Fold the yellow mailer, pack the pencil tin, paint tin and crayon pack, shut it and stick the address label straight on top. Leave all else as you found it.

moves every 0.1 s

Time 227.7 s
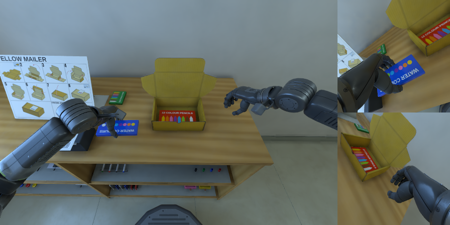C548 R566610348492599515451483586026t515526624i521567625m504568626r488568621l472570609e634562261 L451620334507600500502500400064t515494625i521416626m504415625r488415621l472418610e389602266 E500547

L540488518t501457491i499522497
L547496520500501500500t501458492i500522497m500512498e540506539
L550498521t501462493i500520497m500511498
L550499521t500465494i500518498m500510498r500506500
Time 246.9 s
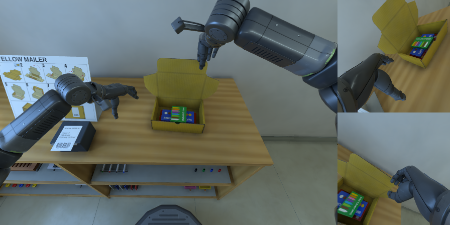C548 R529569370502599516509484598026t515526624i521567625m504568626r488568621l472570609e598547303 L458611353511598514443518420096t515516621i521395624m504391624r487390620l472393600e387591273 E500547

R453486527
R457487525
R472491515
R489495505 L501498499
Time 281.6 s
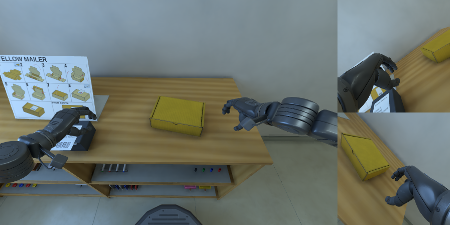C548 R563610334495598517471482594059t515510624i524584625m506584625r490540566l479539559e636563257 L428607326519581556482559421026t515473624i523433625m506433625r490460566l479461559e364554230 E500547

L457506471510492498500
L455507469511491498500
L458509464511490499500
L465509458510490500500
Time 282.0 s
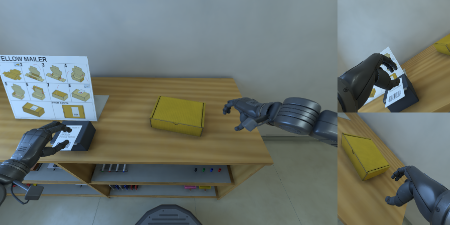C548 R563610334495598517471482594059t515510624i524584625m506584625r490540566l479539559e636563256 L411609312512571569493570429026t515474625i523433625m506432625r490460566l479461559e368550209 E500547

L472511453508490501500
L476513450507489502500
L483511458506490503500e506487487
L491506477e502492499
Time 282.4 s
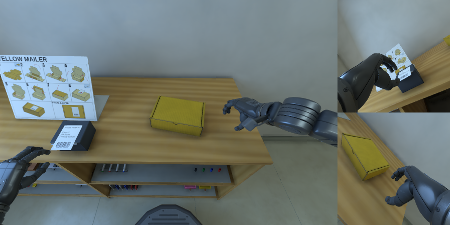C548 R563610335495598517471482594059t515510624i524584625m506584625r490540566l479539559e636563256 L402613295500564577501577436026t515474625i523433625m506432625r490460566l479461559e372546198 E500547

Le499496504
L500500502500500500500
hold
hold
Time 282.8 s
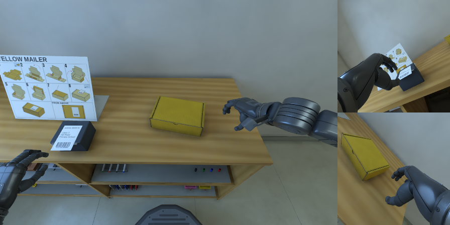C548 R563610334495598517471482594059t515510624i524584625m506584625r490540566l479539559e636563256 L402614294500564577501577436026t515474625i523433625m506432625r490460566l479461559e372545199 E500547

hold
hold
L500500502
R500501503 L500501504
hold
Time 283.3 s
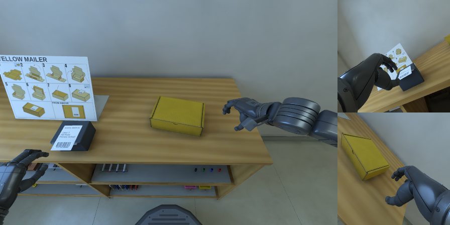C548 R563610335495598517471482594059t515510624i524584625m506584625r490540566l479539559e636563256 L401614294500564577501577436026t515474625i523433625m506432625r490460566l479461559e372545199 E500547

R500501502 L500500502
hold
hold
L500511509506500500500e488514530
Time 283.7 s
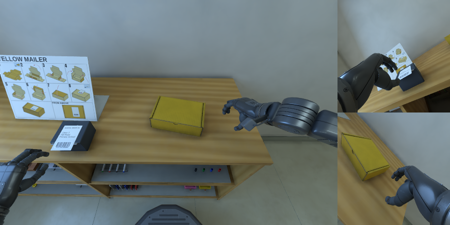C548 R563611335495598517471482594059t515510624i524584625m506584625r490540566l479539559e636563256 L401614295499563577501577437026t515474625i523433625m506432625r490460566l479461559e372545200 E500547

L499522517512500500500e478525563
L499527523514500501500e479532582
L499524523513499501500e489530575
L500516520509499500500e496523553
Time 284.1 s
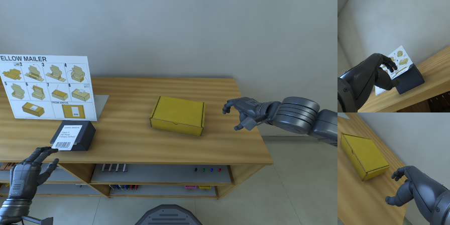C548 R563610335495598517471482594059t515510624i524584625m506584625r490540566l479539559e636563256 L401622302499550587501587450026t515474625i523433625m506432625r490460566l479461559e365556226 E500547

L501507517
L500502516
L500501516
L500501511
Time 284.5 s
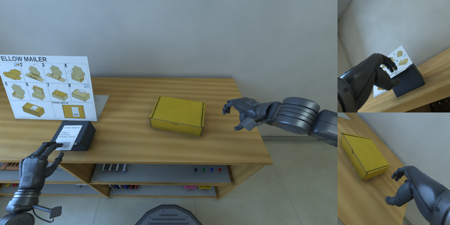C548 R563610335495598517471482594059t515510624i524584625m506584625r490540566l479539559e636563256 L401625309499547589501589454026t515474625i523433625m506432625r490460566l479461559e365560235 E500547

hold
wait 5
L501499500
hold
hold
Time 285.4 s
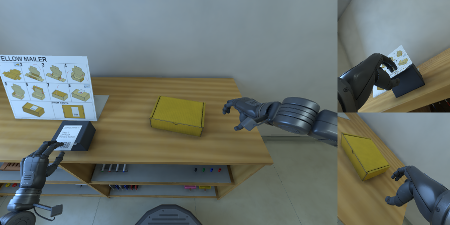C548 R563610335495598517471482594059t515510624i524584625m506584625r490540566l479539559e636563256 L401625309499547588501588453026t515474625i523433625m506432625r490460566l479461559e365560235 E500547

hold
Lt500494500i500504500m500504500
hold
L500500501t500495500i500504500m500504500
Lt500495500i500504500m500504500
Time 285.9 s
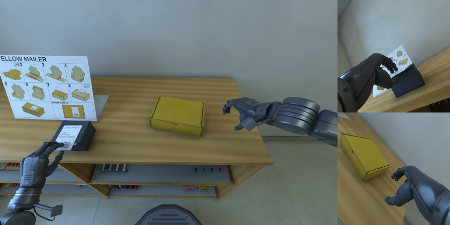C548 R563610335495598517471482594059t515510624i524584625m506584625r490540566l479539559e636563256 L401625310499547588501588453016t515468625i523437625m506437625r490460566l479461559e365560235 E500547

Lt500495500i500504500m500504500
Lt500495500i500505500m500504500
Lt500495500i500505500m500505500
Lt500495500i500505500m500505500
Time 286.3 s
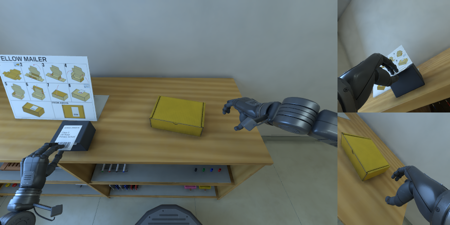C548 R563610335495598517471482594059t515510624i524584625m506584625r490540566l479539559e636563256 L401625310499547588501588453006t515463625i523442625m506442625r490460566l479461559e365560235 E500547

Lt500495500i500505500m500505500
Lt500496500i500505500m500505500
Lt500497499i500501500m501500500
Lt502480492i498508496m500507496r500500499l500499499
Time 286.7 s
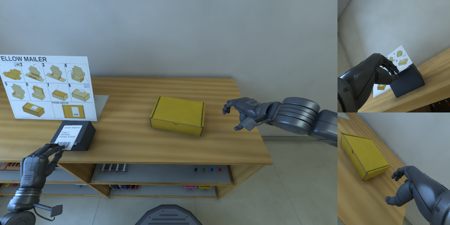C548 R563610335495598517471482594059t515510624i524584625m506584625r490540566l479539559e636563256 L401625310499547588501588453000t515460625i524445626m506445626r490460566l479461559e365560235 E500547

Lt505465481i496516492m499514491r500500497l500500498
L500500502t507457472i495522488m498521487l500500497
Lt506459474m497521487r500500497l501500497
Lt506461475i495522488r500500497
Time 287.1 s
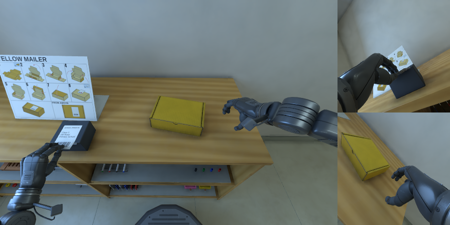C548 R563610335495598517471482594059t515510624i524584625m506584625r490540566l479539559e636563256 L401624310499546589501589454000t515456623i523446625m507445625r490460562l479461556e364560235 E500547

L500502502m498521487r500500497l501499498
Lr500500497l500500498
Li495521489r500500497l500500498
hold
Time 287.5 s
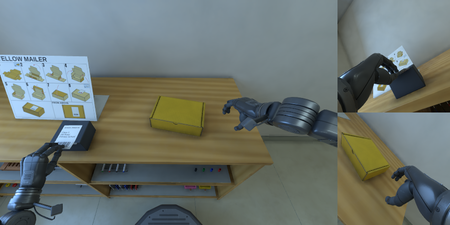C548 R563610335495598517471482594059t515510624i524584625m506584625r490540566l479539559e636563256 L401624310499546589501589454000t515456623i524446625m506446625r491460559l479460553e365560236 E500547

L500499502r499499498l500499498
L500492501
L500486501e499491485
Re501498500 L500483499r500499499l500499499e499487485
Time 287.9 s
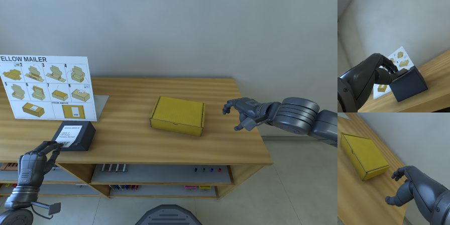C548 R563611335495598517471482594059t515510624i524584625m506584625r490540566l479539559e636564256 L401621310499546589501589454000t515455623i524447625m506446624r490459557l479459552e365559232 E500547

L500481497e500486484
Re500500501 L500479495e501484482
L500474496r500498499
L501472494
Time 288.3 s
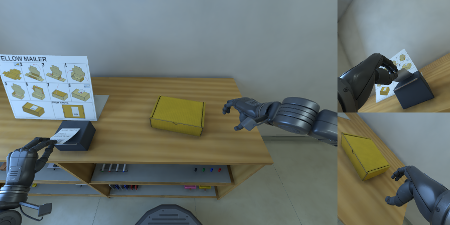C548 R563610335495598517471482594059t515510624i524584625m506584625r490540566l479539559e636563256 L401613309499547588501588453000t515455623i524446625m506446624r490458556l478459551e365552225 E500547

L502469493
L503470493500501500500
L510475500500504500500
L522482511500508500500
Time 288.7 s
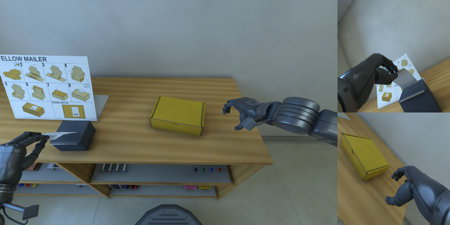C548 R563610335495598517471482594059t515510624i524584625m506584625r490540566l479539559e636563256 L404601307502547588499588453000t515455623i524446625m506446624r490457556l478459551e367543216 E500547

L534489521501512500500
L541494529500515500500
L546497532500516500500
L549498531500514500500t507463476i495522488
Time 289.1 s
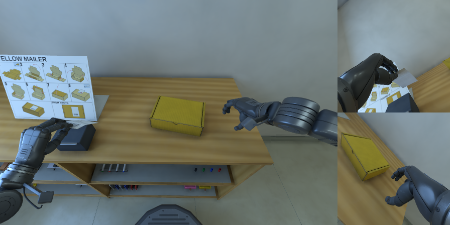C548 R563610335495598517471482594059t515510624i524584625m506584625r490540566l479539559e636563256 L421599318519547586490588454000t515455623i524446625m506446624r490457556l478459551e365549222 E500547

L551498528500511500500
L552498527500508500500
L553499525500505500500
L554500523e509533554
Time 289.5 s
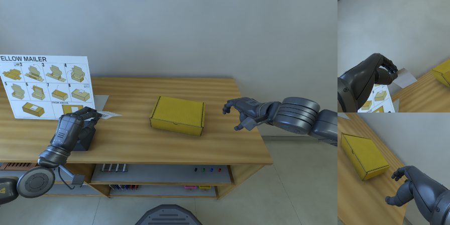C548 R563610335495598517471482594059t515510624i524584625m506584625r490540566l479539559e636563256 L442599328528547584486588456000t515455623i523446625m506446624r490457556l478459551e365560239 E500547

L555500521500500500500e515532559
L556500520500499500500e522533562
L556501519500498500500e530534561
L555501519500497500500e536533559
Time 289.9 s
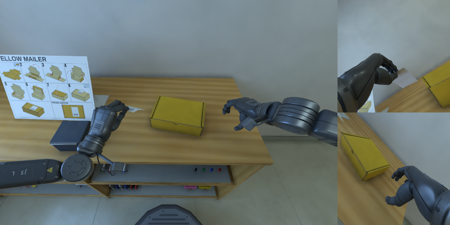C548 R563611335495598517471482594059t515510624i524584625m506584625r490540566l479539559e636563256 L464599336526546585487589455000t515455623i523446625m506446624r490457556l478459551e373574263 E500547

L555500519500497500500e542530556
L555501519e547527551
L556500519500498500500e551524546
L555500519500498500500e553521541
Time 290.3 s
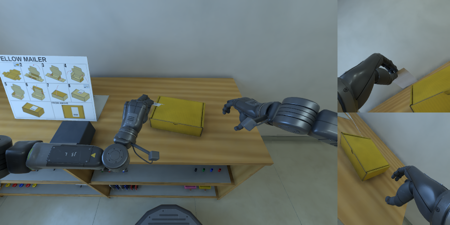C548 R563611335495598517471482594059t515510624i524584625m506584625r490540566l479539559e636563256 L484600343524547585488588455000t515455623i523446625m506446624r490457556l478459551e391585284 E500547

L555500519500498500500e556519536
L554500519500498500500t507464477m499521487e557516531
L555500519500498500500e559513526
L554500518500497500500e559510521
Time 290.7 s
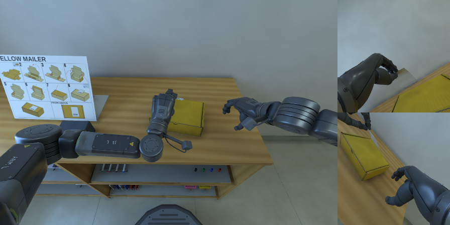C548 R563610335495598517471482594059t515510624i524584625m506584625r490540566l479539559e635563256 L509600352521547586489588454000t515455623i523446625m506446624r490457556l478459551e414592297 E500547

L543499514e547506514
L522499507
hold
hold
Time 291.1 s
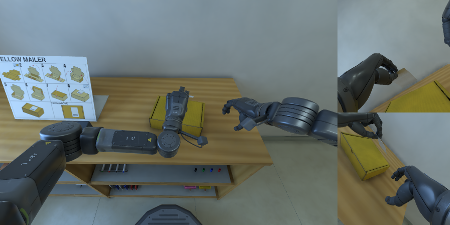C548 R563611335495598517471483594059t515510624i524584625m506584625r490540566l479539559e635563256 L517600355519547586490588454000t515455623i523446625m506446624r490457556l478459551e425594300 E500547

hold
hold
hold
hold
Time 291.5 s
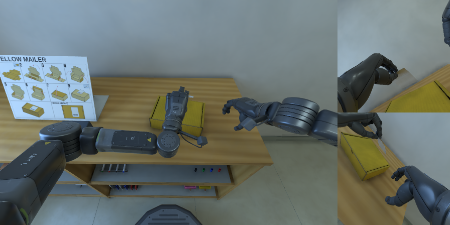C548 R563611335495598517471482594059t515510624i524584625m506584625r490540566l479539559e635563256 L517600355519547586490588454000t515455623i523446625m506446624r490457556l478459551e425593300 E500547

hold
L498499498
hold
hold
hold
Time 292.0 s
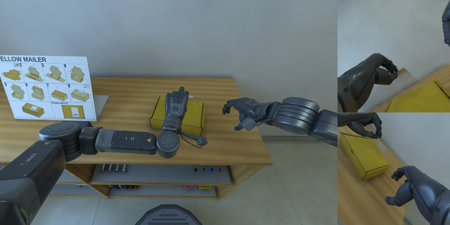C548 R563611335495598517471482594059t515510624i524584625m506584625r490540566l479539559e635563256 L517600355519547586490588454000t515455623i523446625m506446624r490457556l478459551e425594300 E500547

R496498508499493498500t500503500i500497500m500497500 L499506500t506464478m499521486
R492496516499486496500t500509500i500492500m500492500 L499512500
R489495521499482494500t500505500i499498500m500498500 L498517500
R489495521499481494500t501519497i499492499m500492498r500500498l500500499 L498516500
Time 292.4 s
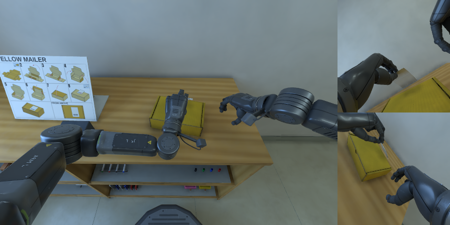C548 R561610340497599515456485589048t515516624i524579626m506579625r490540566l479539559e633563261 L517604355519547586490588454000t515455623i523446625m506446624r490457556l478459551e425596299 E500547

R489495521499482495500t500502500i500496500m500496500r501500500l500500501 L498515497e500505497
R490494521499482495500t500501500i500495500m500496500l500500501 L498514493e500504498
R490495520500482495500t500505500i500496500m500497500l501500500 L497513490
R489495520500481494500t502523495i499489498m500490497r500500498l500500497 L497513490
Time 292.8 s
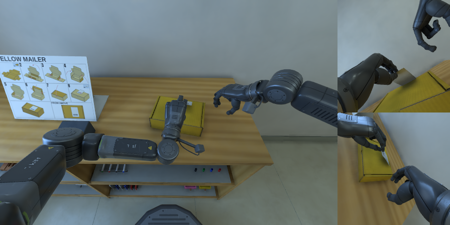C548 R557608348501599513434491575037t515522624i523573625m506574625r491540566l479539560e629563270 L516610353520547586490588454000t515455623i523446625m506446624r490457556l478459551e425598298 E500547

R489495520499482494500t500502500i500498500m500498500r499500500l500500499 L497513490
R489494521499482494500t499491502i500504501m500502502l500500501 L497514490
R490494520499482495500i501506501m500505502 L497513490
R490495518500482495500r500500501 L497512490
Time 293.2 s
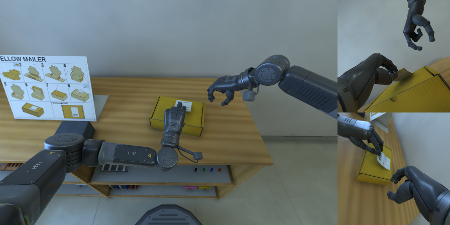C548 R553607357505599512417498556035t515523624i523573626m506573625r490540566l479539559e622563281 L515616349519547586490588454000t515455623i523446625m506446624r490457556l478459551e425601295 E500547

R493496512500488497500 L498508493
hold
hold
hold
